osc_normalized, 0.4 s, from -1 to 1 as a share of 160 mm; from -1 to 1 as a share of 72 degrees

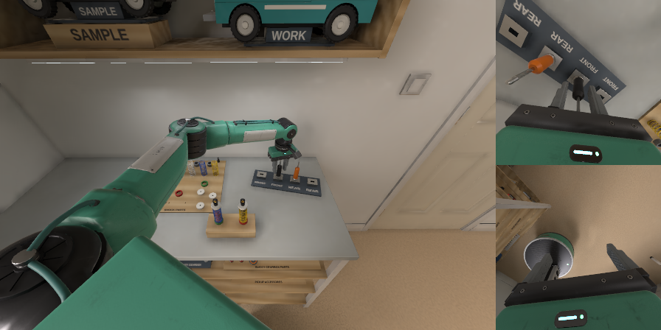R 414 -429 145, 0 0 -100, 0 -100 0, 110. L 744 239 79, 0 0 -100, -74 68 0, 40. Base. Head 31 41. Camera 128 42 661, 64 38 -66, 51 -86 0

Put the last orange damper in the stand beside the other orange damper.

[0.000, 0.000, 0.000, 0.000, 0.000, 0.000, -1.00, -0.019, 0.065, 0.387, 0.000, 0.000, 0.003, 0.28, 0.000, 0.000, 0.000, 0.000, 0.000]
